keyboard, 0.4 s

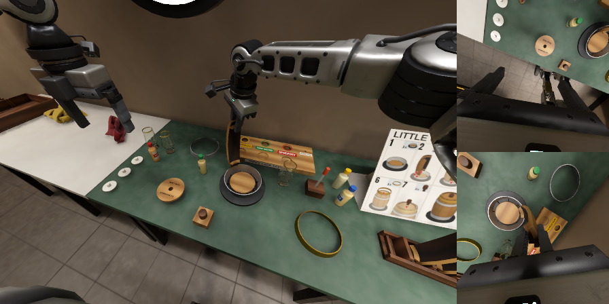R 24 285 430, -10 98 19, -45 -21 87, 20. L -287 197 302, 0 100 0, 99 0 -16, 110. Base. Camera 546, 0 69 73, 100 0 0

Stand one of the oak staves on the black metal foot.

R> d3 f36 s2 e1 l1 x20
